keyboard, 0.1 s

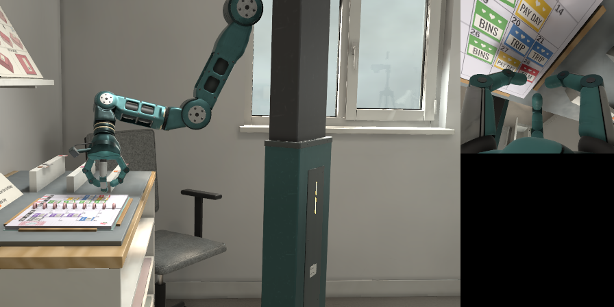R -354 303 1593, 0 99 12, -13 -12 98, 32, tips 0 -28 140, 20 11 136, -19 11 136. Base. Camera 1205, 0 12 99, 100 -2 0

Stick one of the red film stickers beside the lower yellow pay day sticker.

> r7 x3 thumb 0 1 -1
